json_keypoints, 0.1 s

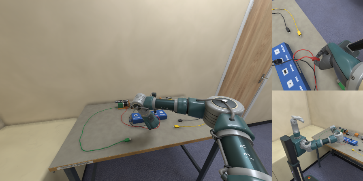R 566 -267 88, 56 -19 -81, -77 -47 -42, 0, tips 14 38 124, 16 60 125, 6 45 63, -10 42 56, -22 41 51. Base. Head -17 23. Camera 142 -31 523, 88 -27 -39, -29 -96 0
{"arm": {"points": [499.4, -244.9, 184.9, 574.2, -262.3, 92.2, 558.8, -271.8, 83.7], "thumb": [14.4, 37.7, 123.9], "index": [15.9, 59.8, 125.3], "middle": [6.2, 44.9, 63.3], "ring": [-10.4, 42.5, 56.1], "little": [-21.7, 41.3, 51.3]}, "base": [0.0, 0.0, 0.000], "head": [-0.296, 0.395]}

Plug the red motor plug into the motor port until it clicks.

{"arm": {"points": [483.9, -242.8, 180.6, 559.2, -266.2, 89.5, 542.2, -271.2, 79.1], "thumb": [19.6, 69.8, 107.9], "index": [21.7, 26.8, 108.1], "middle": [6.2, 44.9, 63.2], "ring": [-10.6, 42.7, 55.7], "little": [-21.3, 41.3, 51.3]}, "base": [-0.2, 0.1, 0.000], "head": [-0.295, 0.393]}
